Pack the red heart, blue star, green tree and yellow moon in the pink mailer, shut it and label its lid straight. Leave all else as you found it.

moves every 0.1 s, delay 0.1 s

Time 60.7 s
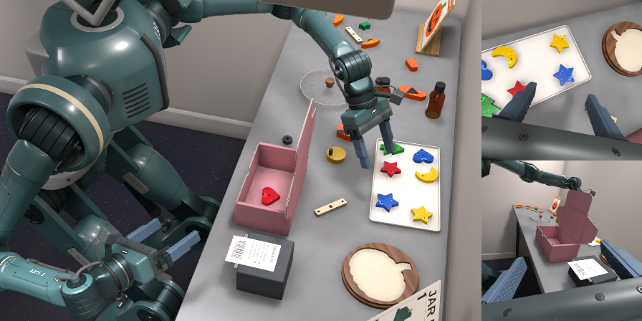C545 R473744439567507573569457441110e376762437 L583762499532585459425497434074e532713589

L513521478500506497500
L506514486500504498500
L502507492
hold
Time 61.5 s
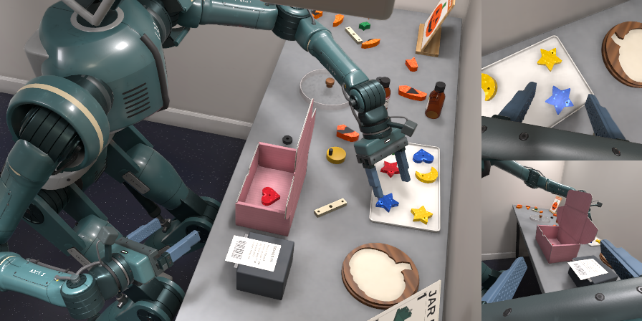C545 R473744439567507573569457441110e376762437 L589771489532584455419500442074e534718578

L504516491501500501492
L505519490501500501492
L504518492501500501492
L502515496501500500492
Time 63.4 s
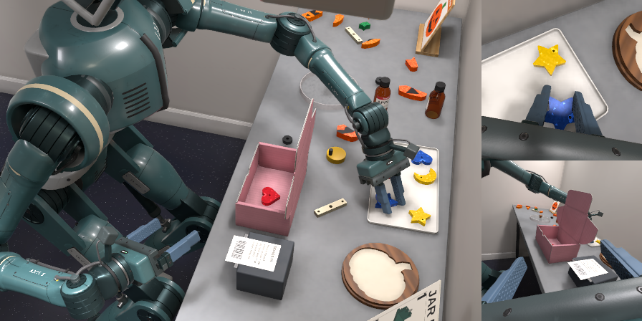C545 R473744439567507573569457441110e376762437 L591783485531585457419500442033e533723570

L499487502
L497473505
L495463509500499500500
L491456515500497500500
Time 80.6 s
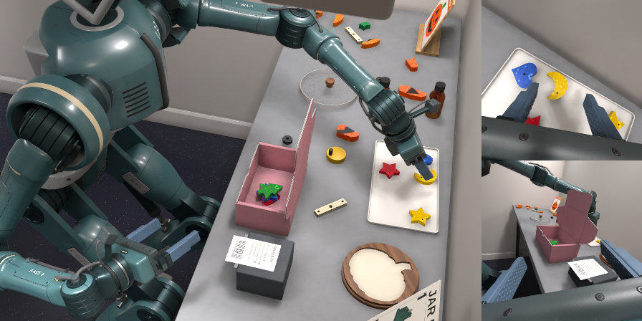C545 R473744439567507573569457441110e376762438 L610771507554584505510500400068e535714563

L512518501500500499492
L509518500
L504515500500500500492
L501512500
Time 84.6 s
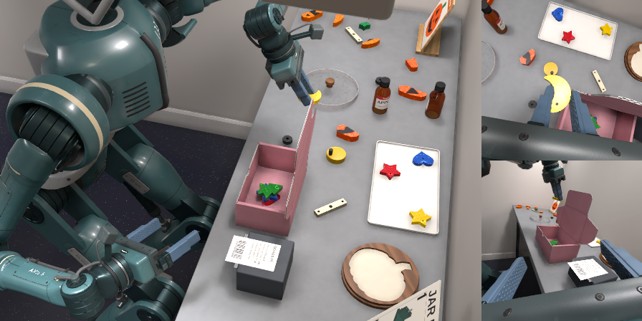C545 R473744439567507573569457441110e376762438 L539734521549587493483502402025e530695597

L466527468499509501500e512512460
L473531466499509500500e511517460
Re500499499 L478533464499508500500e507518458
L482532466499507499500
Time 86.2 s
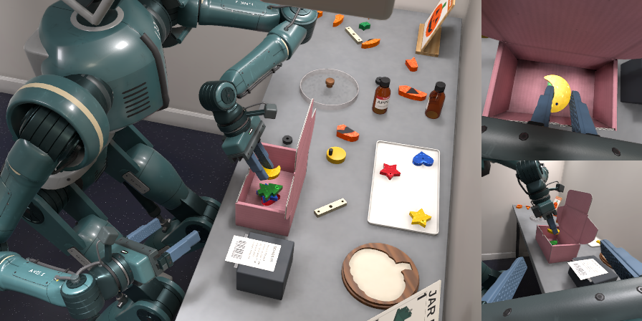C545 R473744439567507573569457441110e376762437 L519763492549585482465500406025e535712563

L503518499499497499500
L501514500
L500511500500500500511
L500506500e499500497
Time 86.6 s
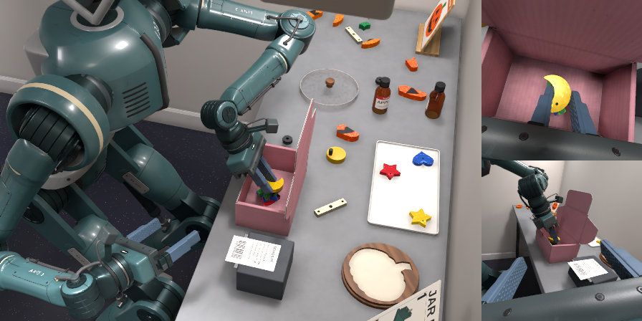C545 R473744439567507573569457441110e376762437 L521774492552584485473500404025e534717562

hold
hold
L500500500500500500500
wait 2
R505499501500501502460 L498494501
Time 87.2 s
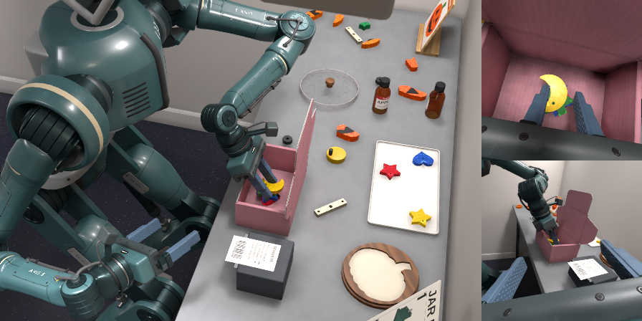C545 R473744439567507573569457441110e376762437 L521775491552584485473500404036e534717561

R513497502499502504460 L495487502
R523495503499504508460 L492475502
R532492504498507511462 L490465503e504473494
R537488505497508513500 L496458507501503500500e505461503
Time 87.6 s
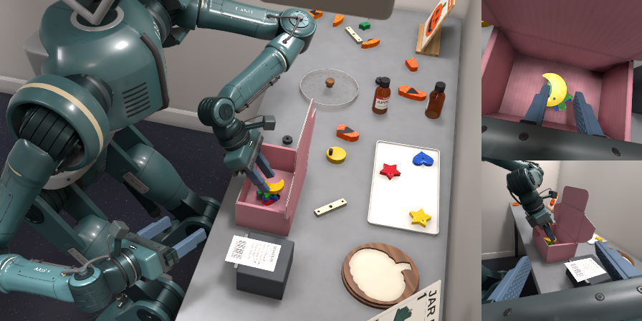C545 R477743439569511572569460440095e378761433 L520771492552584485473500404036e535715561

R538485505498508514500 L505455510501506499526e504463517
R536482506498509515500 L515459517501511500500
R534481506497509515500 L522464523501516500500
R531480506497509514500 L525467526501517500500
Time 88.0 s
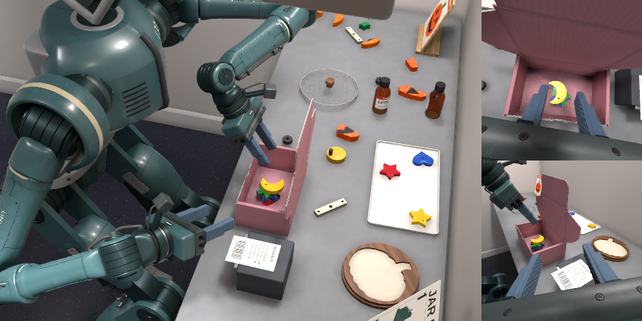C545 R493738441572528563569472433062e388754412 L520753495552584482466500406040e536700569

R528479504497509514500e541454451 L525468524501517500500
R523480503498508513500e539454461 L523471521500516500500
R519483502498508511500e536463474 L521474519500514500500
R517484501498507511500e540478485 L520475518500513500500
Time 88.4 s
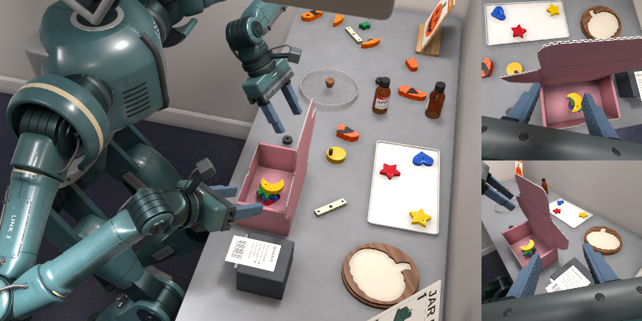C545 R507728444571548551564485425062e406736392 L532736507544584469441501419062e530693596

R517482501498508511500 L523473519500514500500
R517480503497509512500 L526470521500516500500
R516479503497509513500 L528469522499517500500
R514478503497509514500 L530469521498518500500
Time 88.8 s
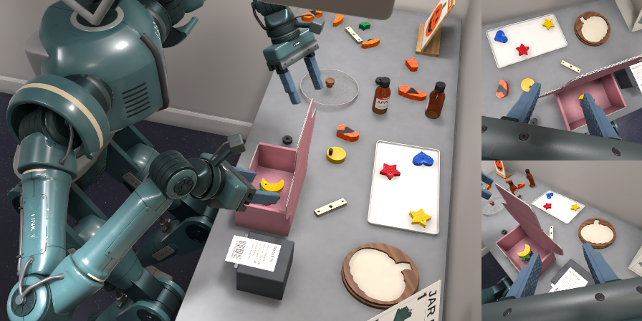C545 R514722445568560542558492419062e426729388 L540726515538584461427501431062e521692612

R512478502496510514500 L530471519499517499500
R509479501496510513500 L528475517499516498500
R506482501497508511500 L521482512499512499500
R503487501498506508500e520477505 L513489506499507499500
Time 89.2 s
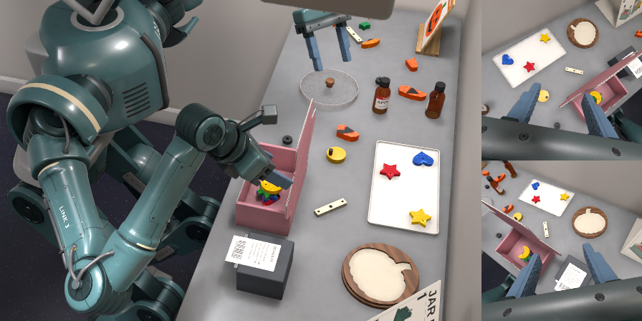C545 R519713445559576529546498411062e449719391 L554712524527583450412500452062e516693618

R502493500498504504500e508484501 L506495502
hold
hold
hold
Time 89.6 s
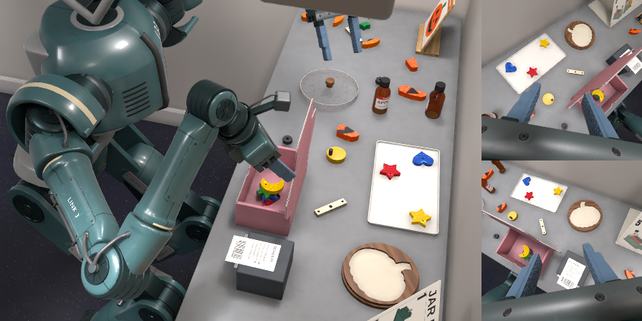C545 R521708446553582522539499408062e455713392 L559708526523582447408500460062e516692618

L500500500
B497497501
B490491504
B482484507
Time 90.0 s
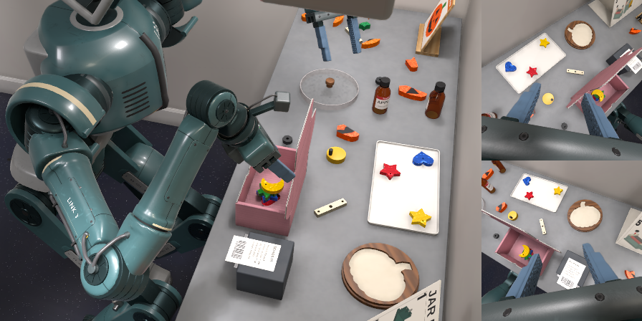C545 R521708446553582522539499408062e454713392 L558709526523582447408500460062e515692618

B476477510
B471472511
B467469513
B464467514
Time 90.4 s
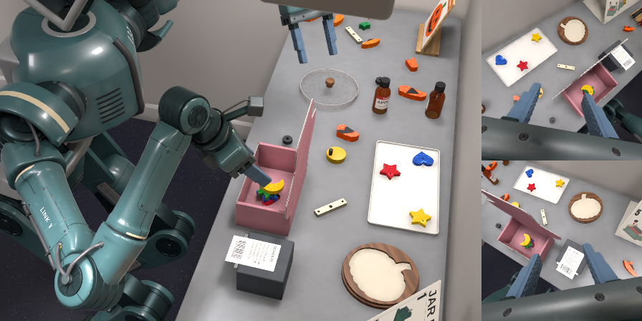C545 R508708442552582524542499409062e445713387 L543708524525582448410500457062e500692615

B464466514
B465467514
B468470513
B473474511
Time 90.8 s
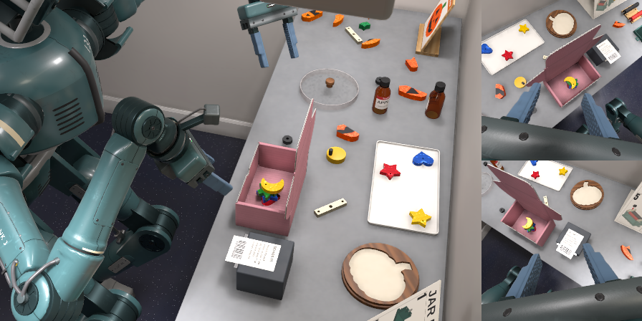C545 R493708438551582526546499411062e431713379 L525708521527582449411500454062e476692610

B478480509
B485486506
B492492503
hold
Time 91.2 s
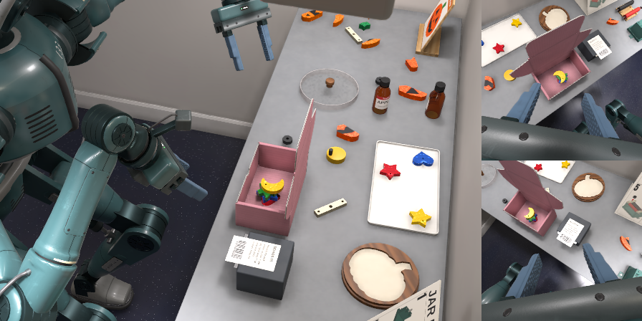C545 R482708434551582527548499412062e422713374 L511708518528582450413500451062e461692606

hold
hold
hold
hold
R500502500 L500502500
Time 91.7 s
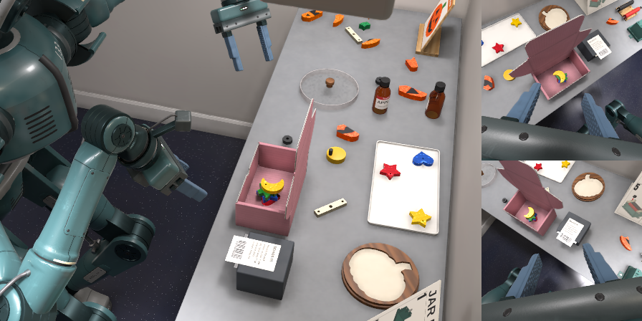C545 R482708434551582527548499412062e421713374 L511708518528582450413500451062e460692606

R500507500e500507500 L500507500e500507500
R500513500e500514500 L500513500e500514500
R500519500e500519500 L500519500e500519500
R500524500e498522499 L500524500e499521501
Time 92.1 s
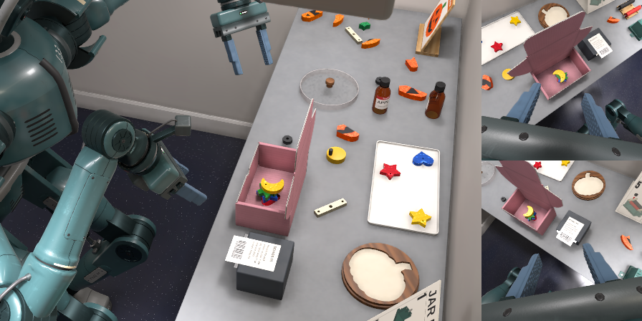C545 R482711434550582527548499412062e421716374 L511712518528582450413500451062e460696606

R500525500e498523499 L500525500e499522501
R500521500e500521500 L501521500e500521500
R500521500e500521500 L500520500e500521500
R500521500e500521500 L500521500e500521500
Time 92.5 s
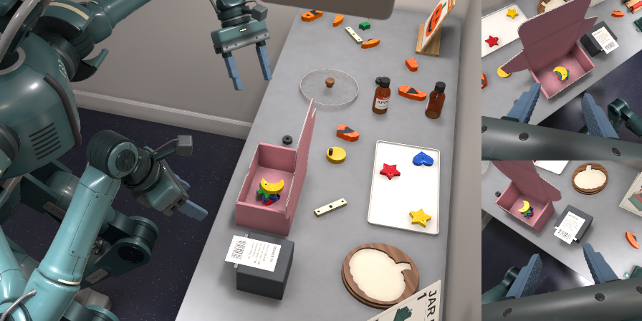C545 R482722434551582527548499412062e421726373 L511722518528582450413500451062e460705606

R500520500e500520500 L500520500e500521500
R500520500e500520500 L500520501e500520500
R500519500e500519500 L500519500e500519500
R500518500e500519500 L500519500e500519500
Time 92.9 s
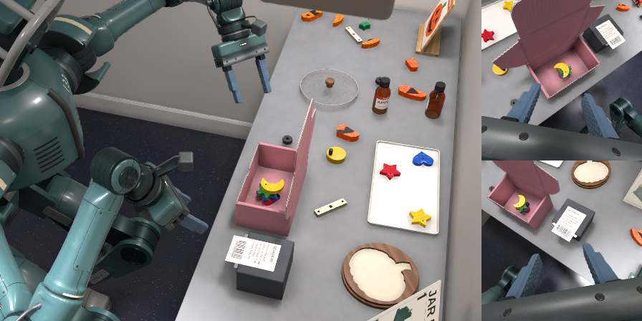C545 R482731434551582527548499412062e421735373 L511731518528582450413500451062e460714606

R500517500e500518500 L500517500e500518500
R500517500e500517500 L500517500e500517500
R500515500e501516500 L500515500e500516499
R500510500e503512501 L500510500e501514499
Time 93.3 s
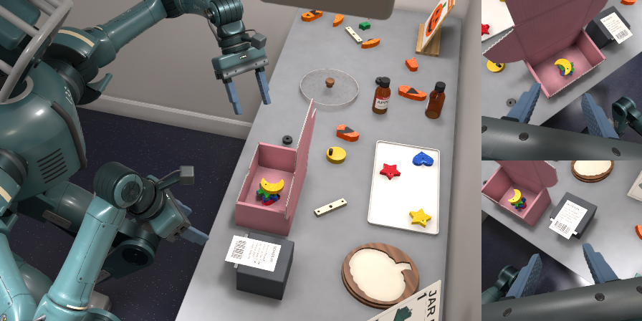C545 R482739434551582527548499412062e421743374 L511739518528582450413500451062e460722606

R500503500
hold
hold
hold
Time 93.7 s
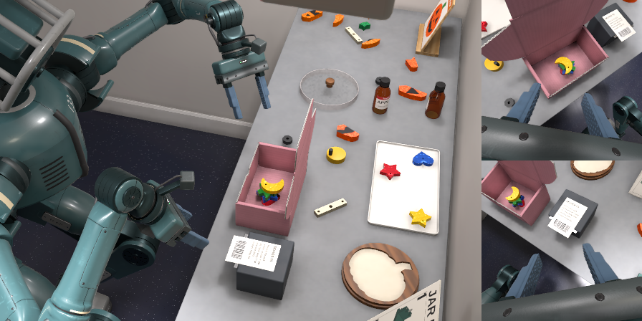C545 R482741434551582527548499412062e421746374 L511741518528582450413500451062e460726605

hold
R504501502 L505500502
R510501505 L511500504
R519500510 L521500507
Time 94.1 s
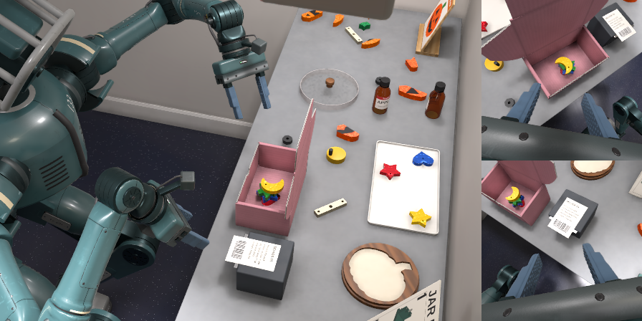C545 R483741434551582527548499412062e422746374 L512741519528582450413500451062e460726605

R527500514 L530499510
R535501518 L539499513
R539501521 L543499514
R541500522 L541499514
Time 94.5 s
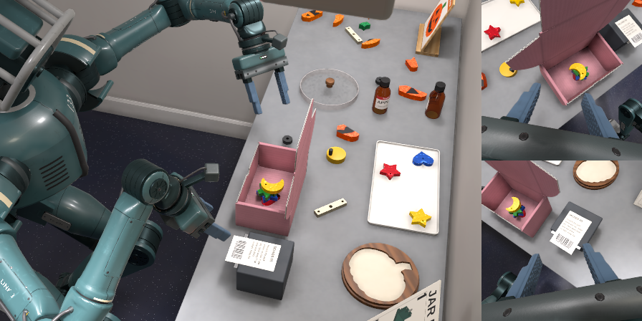C545 R494741440550582527548500412062e431745381 L525741523528582450413500451062e463726602

R541500521 L534499512
R537500519 L524499508
R531500516 L515499505
R521499511 L507499503
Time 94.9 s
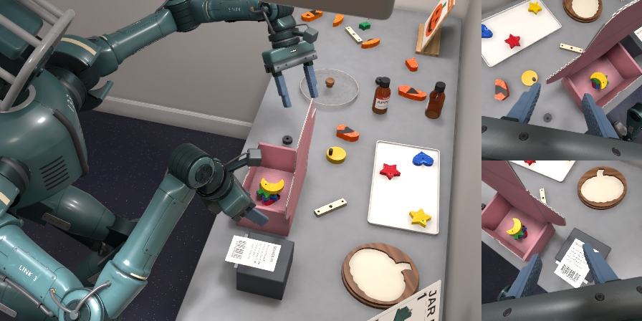C545 R510742448550582528548500413062e441741392 L539741528528582450413500451062e468726596

R513499507
R506500503
hold
R500500500
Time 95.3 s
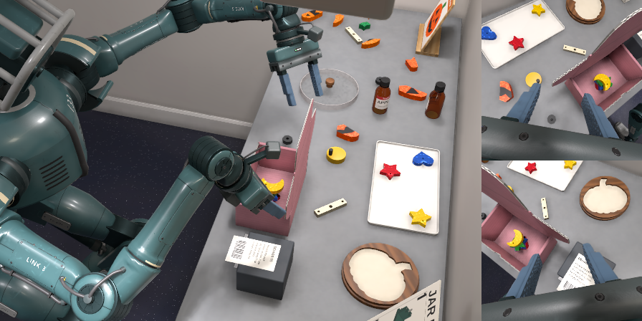C545 R518741453550582528548500413062e445739397 L541741529528582450413500451062e469725595

hold
R500501501500500500488 L500501499500500500488
R503505502 L501505497
R507510504 L503511494
R511517507 L506518490
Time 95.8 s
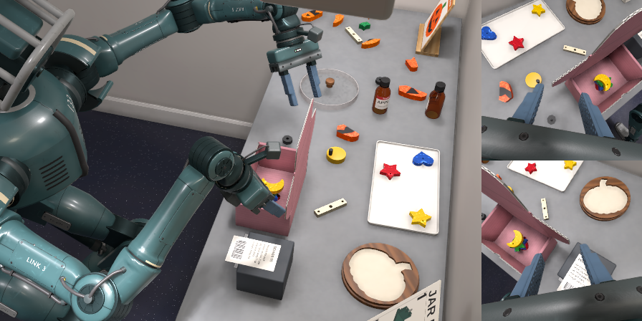C545 R519742453550582528548500412050e445740397 L542741528528582450413500451050e469726595

R514522510500499500500 L508523486500499500500
R514523510500500500500 L507524486500498500500
R511520509500503500480 L504521488500496500480
R502512507500509500500 L497512495500490500500e496500505
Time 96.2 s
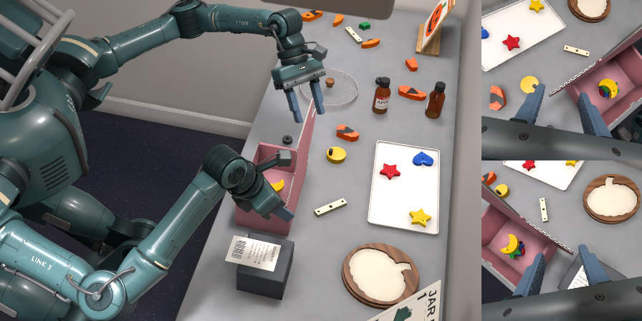C545 R524751457550582528549500413050e447743401 L544751523529582450413500450050e471729593

R492504506500515500478 L490505500500485500476e491497512
R487500508500517500500e501503504 L486500501499483500500e490496512
R488500512501517499490 L485500496499483500488
R490501512501517500500 L486500494500482500500
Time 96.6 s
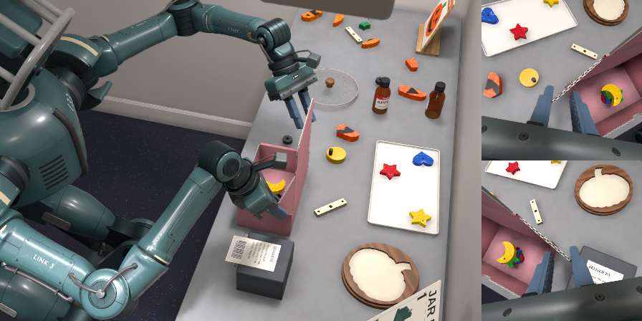C545 R522754459554582517530500405025e447745402 L541754523538582457425500433025e468728597

R491500512500517500494 L487500493500482500495
R492500514500518500500 L487500492499483500500
R494500515500518500496 L488500491499483500495
R496499514500518500500e509489521 L490499489500482501500
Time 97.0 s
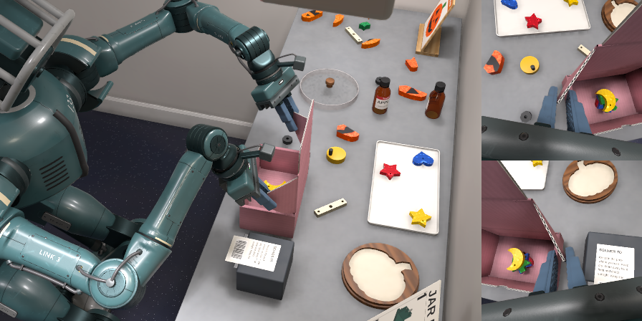C545 R519754463557582504507500400014e450744408 L536754521548582468443500418015e467727598

R498499514500517500500e508482519 L492499488500482501500
R500499512500515500500e506481516 L494500489500485500500
R501500510501512500500e505483514 L495500491500488500500
R500500506500507500500e503488509 L497500494500493500500
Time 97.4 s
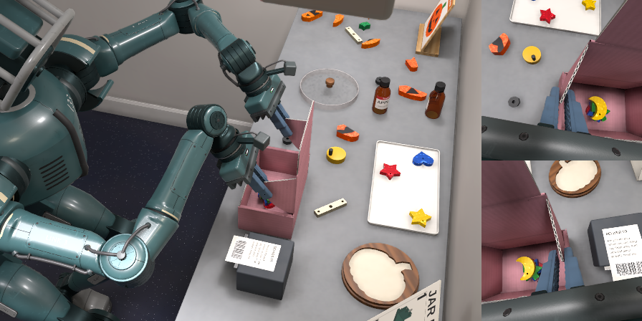C545 R518754470556582489481500402010e453738416 L532754516554582481467500406010e471724592

R500500503500502500503 L499500497500498500503
hold
R500500500500500500489 L500500500500500500490
hold
